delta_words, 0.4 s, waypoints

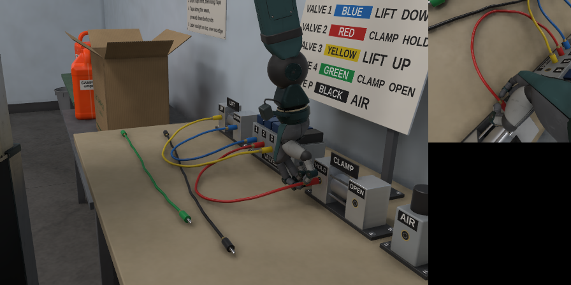R 186 364 807, 45 74 -50, -29 65 71, 9, tips 18 30 106, 18 64 108, 6 44 72. Base. Camera 406, 0 32 95, 100 -1 0

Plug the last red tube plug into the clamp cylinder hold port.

R right 0 tipaway 0 close 7t500505500i500495500m500500502 B500500500
